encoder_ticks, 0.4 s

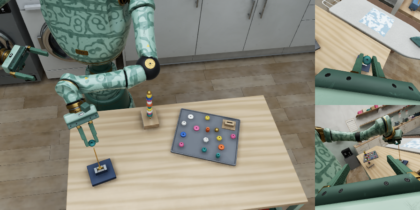R joints 23 55 -39 120 146 -50 124, 344 -83 317, 2 100 -7, 99 -3 -14, 110. L joints 64 25 -71 91 66 -128 -40, 572 206 231, 52 46 -72, 66 -75 0, 25. Torso joints 475. Base. Camera 1075 565 1204, -59 -14 -80, -23 97 0
2314,2669,1599,3417,3708,1485,3455,110,2771,2330,1246,3079,2800,588,1590,25,475,0,0,2048

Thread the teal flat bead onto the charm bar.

2314,2669,1599,3417,3708,1484,3455,110,2778,2333,1235,3032,2756,668,1531,21,475,0,0,2048
